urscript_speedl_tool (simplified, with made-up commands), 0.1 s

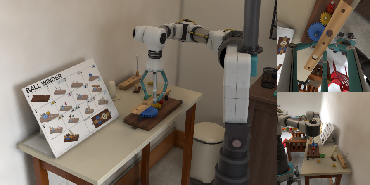R 74 746 1508, 0 100 0, 83 0 -55, 36, tips 0 -33 199, 15 15 197, -14 15 197. Base. Camera 869, 0 43 90, 100 -1 0

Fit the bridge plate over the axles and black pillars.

speedl(in_tool([0.145, -0.072, -0.007, 0.00, 0.00, 0.00]), a=5)
rq_move(224)
set_thumb([0.000, 0.000, 0.000])
set_index([0.000, 0.000, 0.000])
set_middle([0.000, 0.000, 0.000])
set_base([0.000, 0.000, 0.00])
